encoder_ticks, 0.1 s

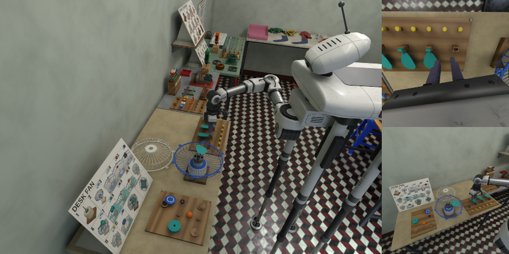R joints 92 100 -92 120 -82 84 25, 592 -226 121, -2 1 -100, -3 100 1, 24. Torso joints 649. Base. Camera 732 970 1044, -1 -79 -61, -100 -2 5
3100,3185,999,3408,1120,3004,2329,24,649,0,0,2048

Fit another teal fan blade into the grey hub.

3137,3167,961,3379,1090,2987,2386,24,649,0,0,2048
